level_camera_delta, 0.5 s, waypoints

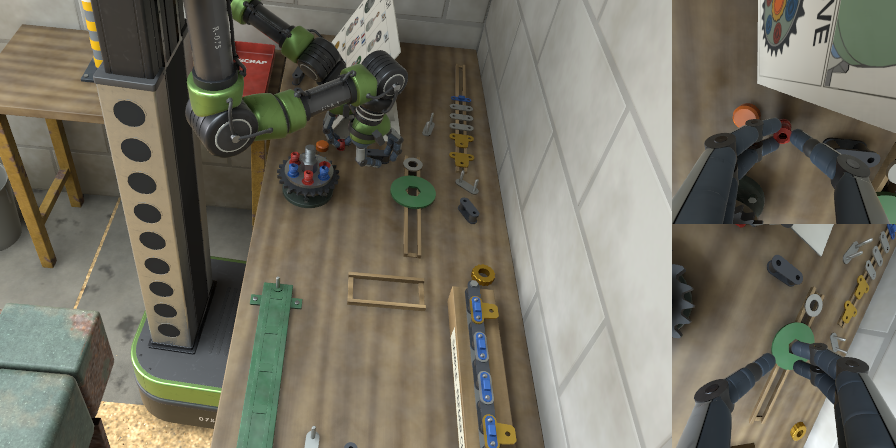R 182 954 1125, 39 89 24, 77 -46 44, 18, tips 0 -18 145, 12 17 147, -12 17 147. L 97 1035 1280, 0 100 0, 100 0 0, 10, tips 0 15 145, 12 -12 146, -12 -12 146. Base. Camera 1894, 6 72 69, 100 -8 0

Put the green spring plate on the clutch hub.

R570531505506588542501t500500500i500500500m500500500 L470416403501560501490t500493498i500504498m500507498 B500500500
